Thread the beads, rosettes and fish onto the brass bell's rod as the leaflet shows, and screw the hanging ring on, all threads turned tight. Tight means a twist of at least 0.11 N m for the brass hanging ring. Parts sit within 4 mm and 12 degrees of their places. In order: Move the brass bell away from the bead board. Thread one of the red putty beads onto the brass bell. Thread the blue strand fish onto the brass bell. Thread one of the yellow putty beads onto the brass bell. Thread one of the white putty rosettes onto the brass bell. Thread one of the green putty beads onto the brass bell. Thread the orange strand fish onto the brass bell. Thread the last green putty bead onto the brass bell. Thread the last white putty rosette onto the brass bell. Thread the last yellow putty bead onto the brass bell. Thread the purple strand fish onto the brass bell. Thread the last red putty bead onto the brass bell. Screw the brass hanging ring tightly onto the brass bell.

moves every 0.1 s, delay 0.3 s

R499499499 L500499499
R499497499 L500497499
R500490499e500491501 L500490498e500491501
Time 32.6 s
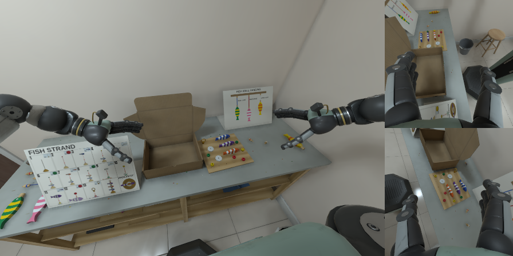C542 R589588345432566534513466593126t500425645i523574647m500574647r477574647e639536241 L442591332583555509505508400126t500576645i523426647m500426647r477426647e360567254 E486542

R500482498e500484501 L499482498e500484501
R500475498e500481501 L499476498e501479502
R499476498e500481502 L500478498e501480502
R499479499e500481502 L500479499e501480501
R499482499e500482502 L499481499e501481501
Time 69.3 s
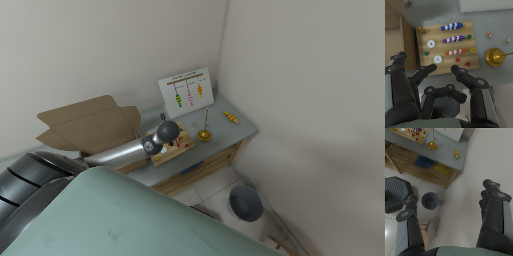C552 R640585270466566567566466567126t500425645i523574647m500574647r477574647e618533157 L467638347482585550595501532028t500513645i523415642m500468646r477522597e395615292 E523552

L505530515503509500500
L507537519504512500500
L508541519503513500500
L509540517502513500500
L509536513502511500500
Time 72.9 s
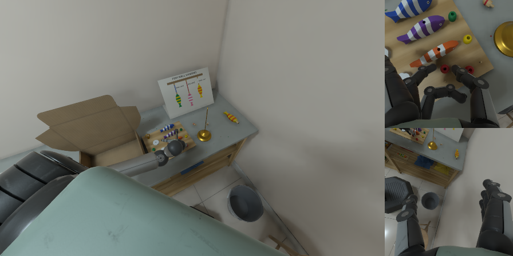C552 R640585270466566567566466567126t500425645i523574647m500574647r477574647e618533157 L476683361499581559600502499028t500513645i523394625m500467646r477522597e400622282 E523552

L499504499
L498504499t500501501
hold
Lt500503502
hold
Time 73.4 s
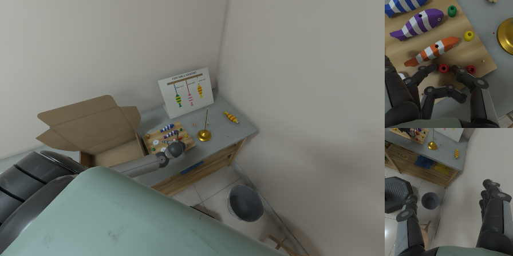C552 R640585270466565567566466567126t500425645i523574647m500574647r477574647e618533158 L477685361500581559600501499027t500512644i523394625m500467646r477522597e400622283 E523552

Lt500504502
L498503499t500505502
L498502499t500505502
Lt500506502
Lt500506502
Lt500506503
hold
Lm500504501
Lt500505502
Lt500504501m500504500
Lt500504500m500505500
Lm500505500
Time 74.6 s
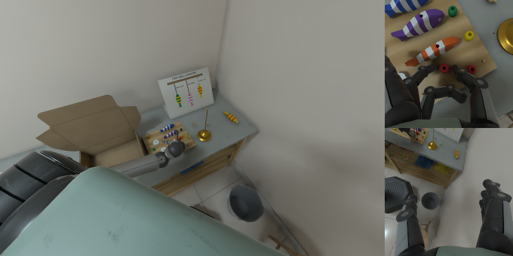C552 R640585270466566567566466567126t500425645i523574647m500574647r477574647e618533158 L476685361500581559600501499026t500513646i523394625m500469647r477522597e400622282 E523552

Lt500503500m500505500
Lt500503500m500505500
hold
Lt500502501m500505499
Lt500502502m500506498
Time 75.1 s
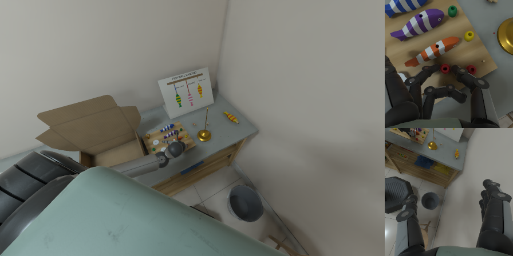C552 R640585270466566567566466567126t500425645i523574647m500574647r477574647e618533158 L476685361499581559600501499020t500513644i523394625m500475647r477522597e400622282 E523552

Lt500499502m500507498
Lt500497501m500507498
Lt500496501
Lt500497501
Lt500498501
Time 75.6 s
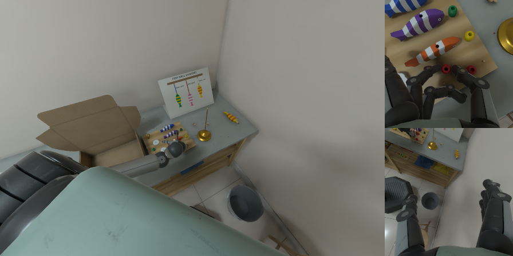C552 R640585270466566567566466567126t500425645i523574647m500574647r477574647e618533158 L477685361499581559600501499017t500513645i523394625m500478647r477522597e400622282 E523552

Lt500499500
Lt500501499
L498503500t500503498
L498498500t500504499
L498490500t500504499
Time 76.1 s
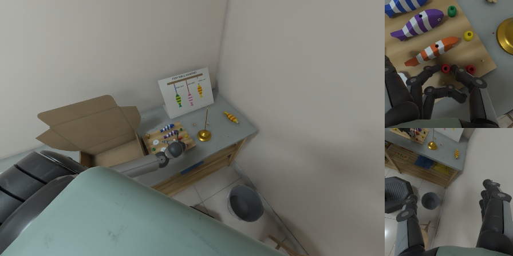C552 R640585270466566567566466567126t500425645i523574647m500574647r477574647e618533158 L477684361500581559600501499017t500512646i523394625m500477647r477522597e400622282 E523552

L499480500t500501499
L500472499t500497499m500503500
L505464500500503500500t500493499m500500501
L511455503499506500500t500494500m500497501
L517449505498508501500t500495501m500496501
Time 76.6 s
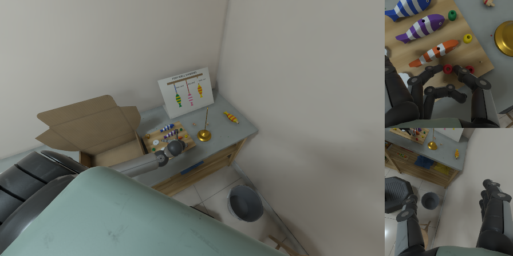C552 R640585270466566567566466567126t500425645i523574647m500574647r477574647e618533157 L476680361499581559600501499018t500517645i523393625m500481646r477522597e400622282 E523552

L520447506498509501500t500495501m500497500
L521446510499510500500
L521448512499511500500t500500499m500503499e564520497
L523448514500512500500t500503498m500507498e568513507
L524449516500512500500e564504518
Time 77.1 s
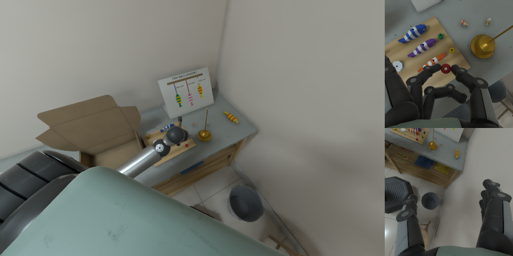C552 R640585270466566567566466567126t500425645i523574647m500574647r477574647e618533157 L485653363507582556599502485019t500512646i523393625m500475648r477522597e419633274 E523552

L525451519501513499500t500503498m500507498e560497526
L526455520501513499500t500501498m500506498e554491529
L525463520501511499500t500498499m500505499e545487527
L524471519502510499500t500495500m500503500e536486523
L518484514502507500500e523490515
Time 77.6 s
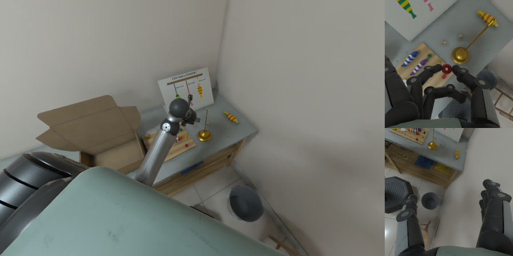C552 R640585270466566567566466567126t500425645i523574647m500574647r477574647e618533157 L497627371519582553593501464018t500515644i523393625m500479646r477522597e448635280 E523552

L512493509501504500500e513494508
L506498505501502499500e506497503
L502499502501501499500e502499501
L500499501e500500501
Le500500501
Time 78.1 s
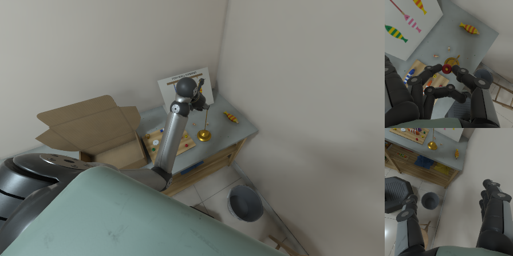C552 R640585270466566567566466567126t500425645i523574647m500574647r477574647e617533157 L510615380528581551586502450017t500514645i523393625m500479647r477522597e466629291 E523552

hold
hold
L508500502
L517501505
L518501507
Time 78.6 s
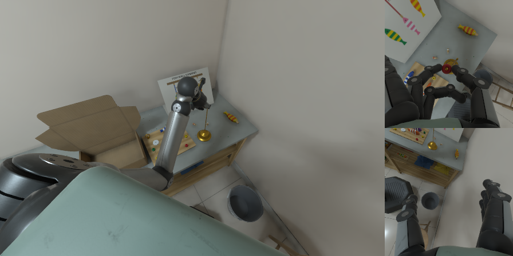C552 R640585270466566567566466567126t500425645i523574647m500574647r477574647e617533157 L510615381529581551586502449017t500514645i523393625m500479647r477522597e466629291 E523552

L516501506
L510504503
L502506500
L499507499
L498507499
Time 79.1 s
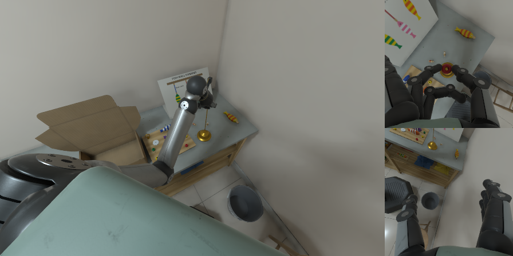C552 R640585270466566567566466567126t500425645i523574647m500574647r477574647e617533157 L519616384529581551586502449017t500514645i523393625m500479647r477522597e466627295 E523552

hold
hold
hold
L499512500
L499525499
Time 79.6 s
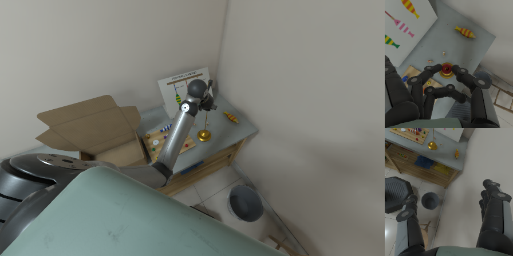C552 R640585270466566567566466567126t500425645i523574647m500574647r477574647e617533157 L519619384529581551586502449017t500514645i523393625m500479647r477522597e465628294 E523552

L498534499
L498535499501500499500
L498531499505500497500
L498526499510500494500
L498524498513500492500
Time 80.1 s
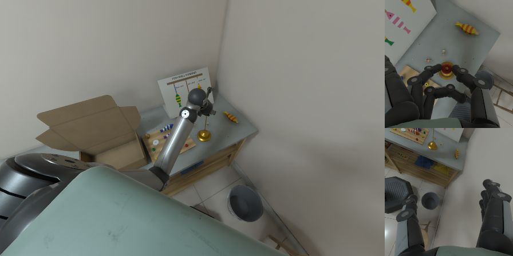C552 R640585270466566567566466567126t500425645i523574647m500574647r477574647e617533157 L519632384529581552586501449017t500514645i523393625m500479647r477522597e461632288 E523552

L498523497514501491500
L497528498509501494500
L498533499504500498500e486502489
L499537500e489501494
L499538500e494501494
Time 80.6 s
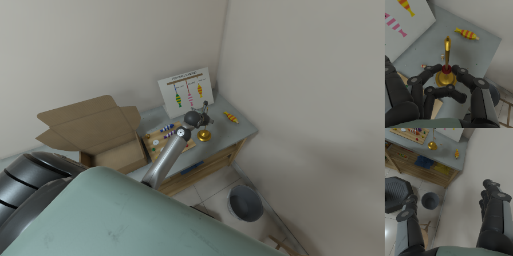C552 R640585270466566567566466567126t500425645i523574647m500574647r477574647e618533157 L519647384538565565586501449017t500514645i523393625m500479647r477522597e449637274 E523552

L498538499500500499500e497501494
L498535499e498501496
L498528499e499500498
L499521499
L499515499
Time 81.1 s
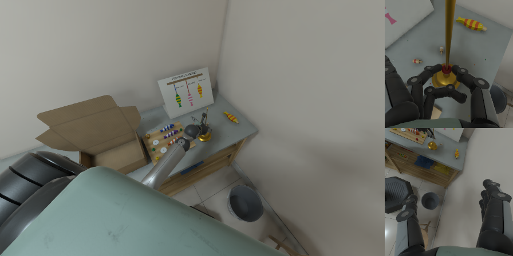C552 R640585270466566567566466567126t500425645i523574647m500574647r477574647e617533157 L519667384538564566586501449017t500514645i523393625m500479647r477522597e445637271 E523552

L499511499
hold
hold
hold
Lt500506500i500503503m500496500
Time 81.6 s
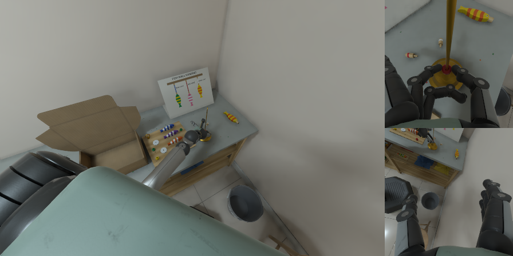C552 R640585270466566567566466567126t500425645i523574647m500574647r477574647e617533157 L519675384539564567586501449017t500514645i523393625m500479647r477522597e445637270 E523552

Lt500504499i500506506
Lt500504498m500497499
Lt500506500i500506506m500496500
Li500506505m500495500
Li500507505m500495500
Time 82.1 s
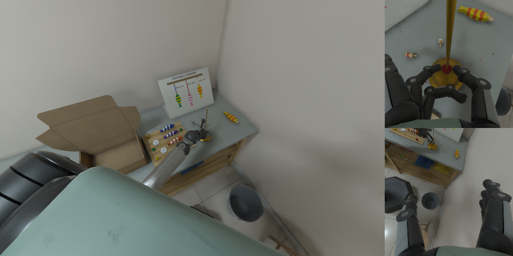C552 R640585270466566567566466567126t500425645i523574647m500574647r477574647e617533157 L519675384538564566586501449024t500518644i523398630m500476647r477522597e445637270 E523552

Li500507505m500495500
Li500506505
Li500507504
Li500504503
Li500502501
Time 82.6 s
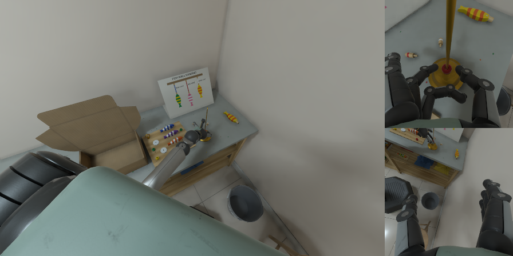C552 R640585270466566567566466567126t500425645i523574647m500574647r477574647e617533157 L519675384539564566586501449035t500522645i523407637m500470647r477522597e445637270 E523552

Li500502501
L498499498
L495492491i500503501
L492485484i500502501
L489480478500500501500
L485480476499501503500
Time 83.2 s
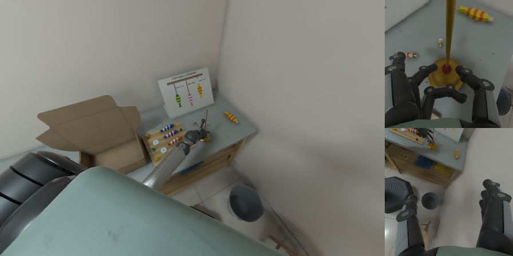C552 R640585270466566567566466567126t500425645i523574647m500574647r477574647e617533157 L519675383538564566586501449036t500523645i523414641m500469647r477522597e444638269 E523552

L472485483497503510500e478499497
L458489493495504517500
L451489507494505520500
L449486519493506520500
L448484525491506518500
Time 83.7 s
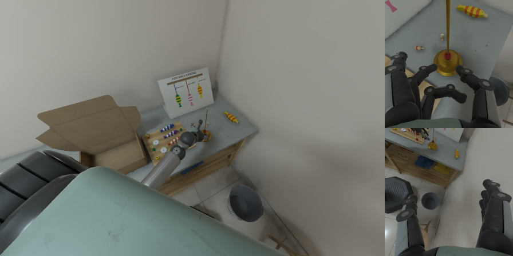C552 R640585270466565567566466567126t500425645i523574647m500574647r477574647e617533158 L508666373533570563584509446036t500523645i523415642m500469647r477522597e434637265 E523552

L448485527489506514500
L447488528488506509500
L447493528487506505500
L448500528487506502500
L450505526487506498500
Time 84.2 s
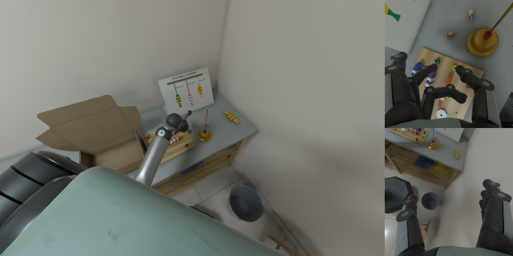C552 R640585270466566567566466567126t500425645i523574647m500574647r477574647e618533157 L480659383515586548572524435036t500523645i523415642m500469647r477522597e452636275 E523552

L459512520488506496500
L469517514490505496500
L480515507493503497500
L488510503496502498500
L494506501
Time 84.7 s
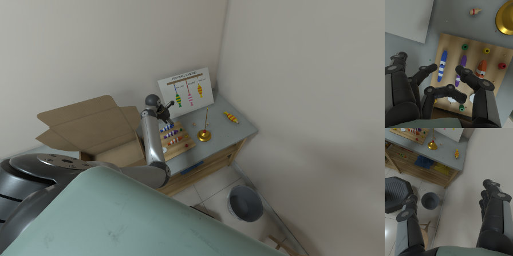C552 R640585270466566567566466567126t500425645i523574647m500574647r477574647e617533157 L456663396521594525563506423036t500523645i523415642m500469647r477522597e462627298 E523552

L497503500
L498501500500500500500
hold
L499499500
hold
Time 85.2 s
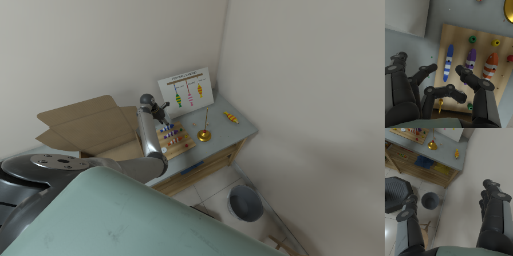C552 R640585270466566567566466567126t500425645i523574647m500574647r477574647e617533157 L451667397524595519561500421036t500523645i523415642m500469647r477522597e460625302 E523552

L499501499500501500500
L499508499500505499500
L498516499500508499500
L497518499500507500500
L497517499500505500500
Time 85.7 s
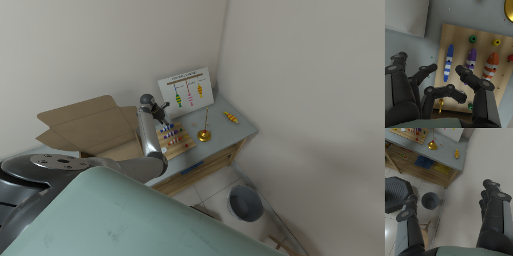C552 R640585270466566567566466567126t500425645i523574647m500574647r477574647e617533157 L451669397525595518558500419036t500523645i523415642m500469647r477522597e459625302 E523552

L498516499
L499516498
L499514499
L499511500
L498506500
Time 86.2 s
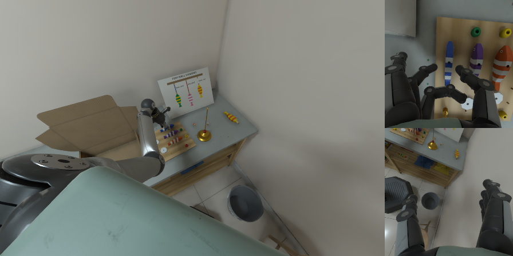C552 R640585270466566567566466567126t500425645i523574647m500574647r477574647e618533157 L451678397527595516552500414036t500523645i523415642m500469647r477522597e456626302 E523552

L499503499
L499501499
hold
hold
Lt500496501m500503501
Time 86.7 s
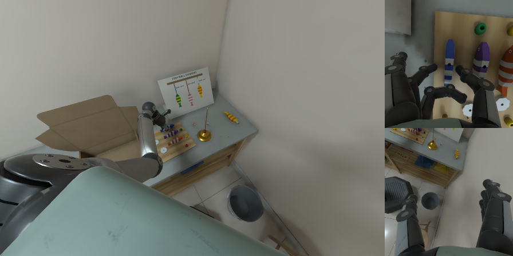C552 R640585270466566567566466567126t500425645i523574647m500574647r477574647e618533157 L451682397527595516552500414036t500523645i523415642m500469647r477522597e454626301 E523552

Lm500507498
Lt500495501m500507499
Lt500494500m500507498
Lt500493499m500507498
Lt500493499m500507498
Lm500507498
Lt500497500m500507498
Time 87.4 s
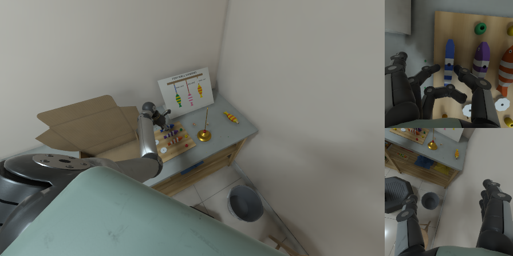C552 R640585270466566567566466567126t500425645i523574647m500574647r477574647e618533157 L451682397527595516552500414022t500517646i523415642m500477645r477522597e454626301 E523552

Lt500497500m500507498
Lt500495499m500506498
Lt500493498
Lt500492497
L499498500t500491496
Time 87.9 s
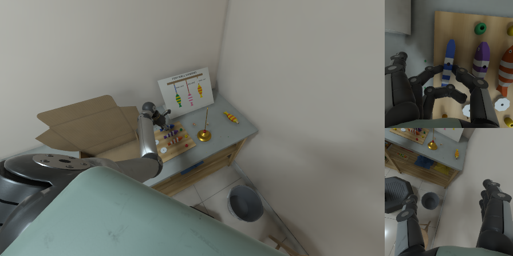C552 R640585270466566567566466567126t500425645i523574647m500574647r477574647e618533157 L451682397527595516552500414013t500513646i523415642m500483644r477522597e454626301 E523552

L499492500t500491496
L498485500
L498481500
L498480500
L499482499
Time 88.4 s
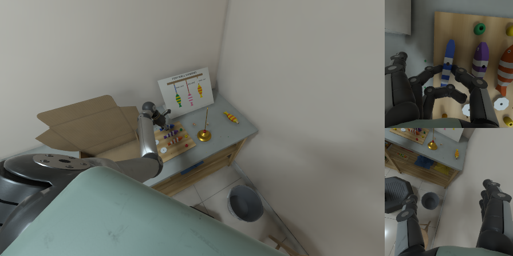C552 R640585270466566567566466567126t500425645i523574647m500574647r477574647e618533157 L451680397527595516552500414012t500511645i523415642m500481644r477522597e456626302 E523552

L499486499
L499491499
hold
hold
hold
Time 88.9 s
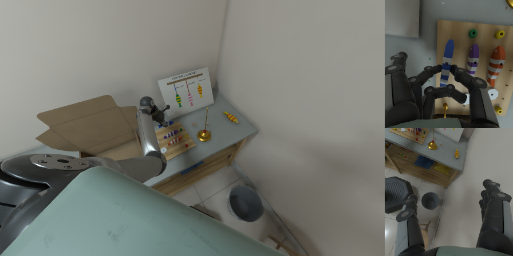C552 R640585270466566567566466567126t500425645i523574647m500574647r477574647e618533157 L450671397527595516552500414012t500510645i523415642m500481644r477522597e459625303 E523552

R498497499 L499498500
R499492499e501494501 L499492500e498492502
R499485500e502485502 L499485500e498484502
R498479500e501480502 L498479500e499479501
R498474499e501479501 L498475499e501478501
R498472499e501479501 L499473499e501478502
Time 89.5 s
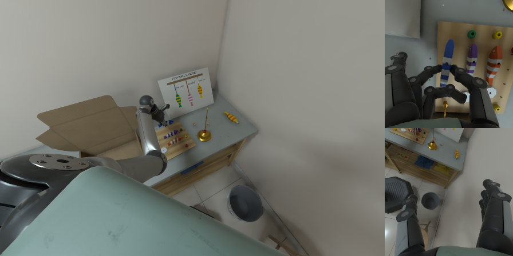C552 R640585270466566567566466567126t500425645i523574647m500574647r477574647e617532157 L451671397527595516552500414012t500510645i523415642m500481644r477522597e459623303 E523552

R498475499e501479501 L499476499e500479501
R498479499e501480501 L499479499e499479500
R499479499e501479501 L499480499e499479501
R499479500e501480502 L499480499e499479501
R498479500e501480501 L499480500e498480500
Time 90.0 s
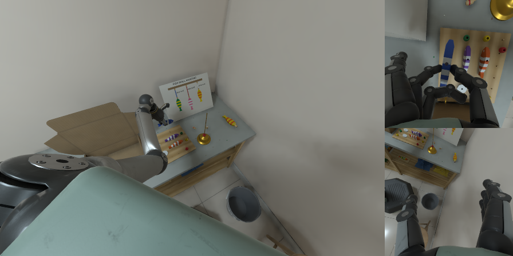C552 R640583270466566567566466567126t500425645i523574647m500574647r477574647e617532157 L450669397527595516552500414012t500510645i523415642m500481644r477522597e459623304 E523552

R498479499e501480501 L499479500e499480500
R498479499e501480501 L499479499e499480501
R498483499e502481501 L499483499e497480500
R498490499e502486501 L499491499e496485499
hold
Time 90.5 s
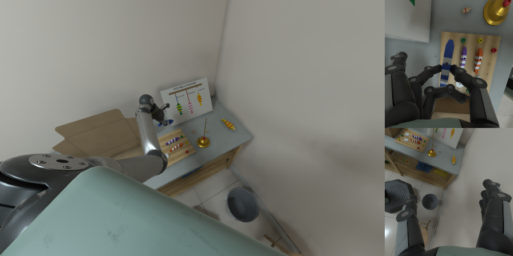C552 R640583270466566567566466567126t500425645i523574647m500574647r477574647e617531157 L451669397527595516552500414012t500510645i523415642m500481644r477522597e459623304 E523552

hold
hold
hold
hold
L508491496500496500500
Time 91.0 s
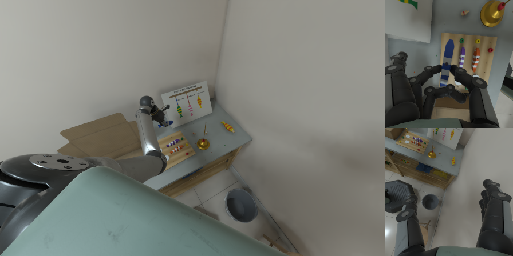C552 R640585270466566567566466567126t500425645i523574647m500574647r477574647e618533157 L451671397527595516552500414012t500510645i523415642m500481644r477522597e459625303 E523552

L519484493500491501500
L531477490499487501500
L540472486499483501500
L545471485499481501500
L546472484499480501500
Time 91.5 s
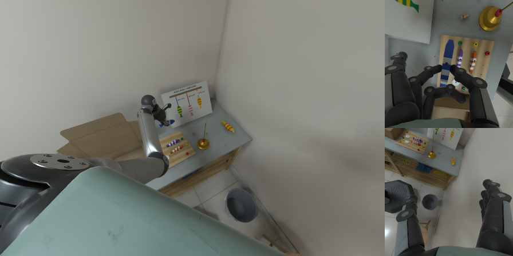C552 R640585270466566567566466567126t500425645i523574647m500574647r477574647e618533156 L455668395525595518557500418012t500510645i523415642m500481644r477522597e462626300 E523552

L547472484500480500500
L548474484500480499500
L547476485501481499500
L547478485501481499500e495499505
L540483486501484499500e498498508
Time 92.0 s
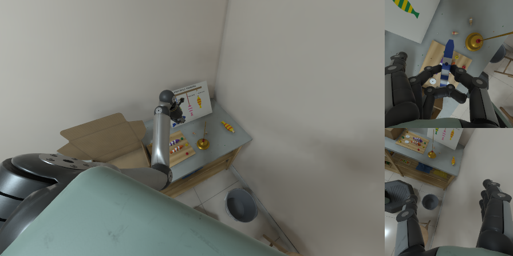C552 R640585270466566567566466567126t500425645i523574647m500574647r477574647e617533157 L479653388515596524583501444012t500510645i523415642m500481644r477522597e464630291 E523552

L534488488501487499500
L521494492500491499500
L512497496500495499500
L506499498
L502499498500499499500
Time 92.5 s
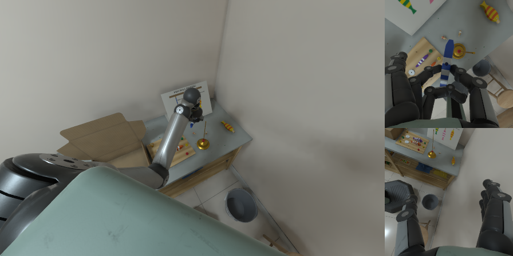C552 R640585270466566567566466567126t500425645i523574647m500574647r477574647e617533157 L504642380507595530597501474012t500510645i523415642m500480644r477522597e461629293 E523552

hold
hold
hold
hold
L508500502500499502500
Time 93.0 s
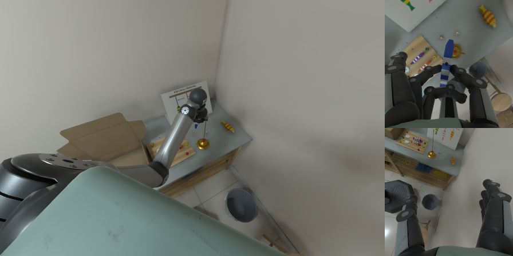C552 R640585270466566567566466567126t500425645i523574647m500574647r477574647e617533157 L507642379507595530598500478012t500510645i523415642m500480644r477522597e461629294 E523552

L517500503501499504500
L520500504501499505500
L520500504501498504500
L516501503501498503500
L511502501500499502500
L505503500500500501500
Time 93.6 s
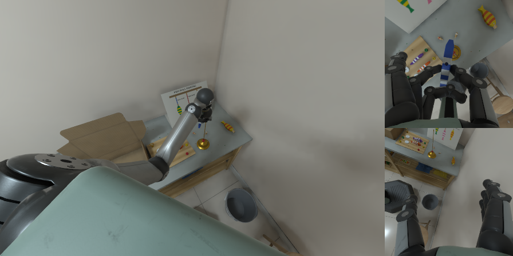C552 R640585270466566567566466567126t500425645i523574647m500574647r477574647e617533157 L515642380500595531598506480012t500510645i523415642m500480644r477522597e462625301 E523552

L500505499
L498506499
L498506499
L499504500
hold
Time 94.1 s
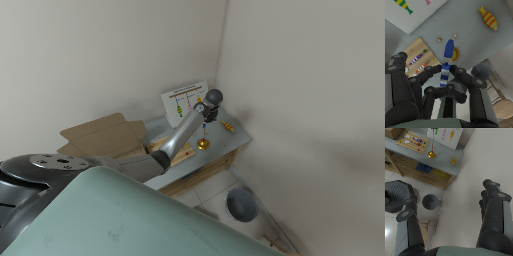C552 R640585270466566567566466567126t500425645i523574647m500574647r477574647e617533157 L519644381497595531598509481012t500510645i523415642m500480644r477522597e462624303 E523552

hold
hold
hold
L498499499
hold
L498499499
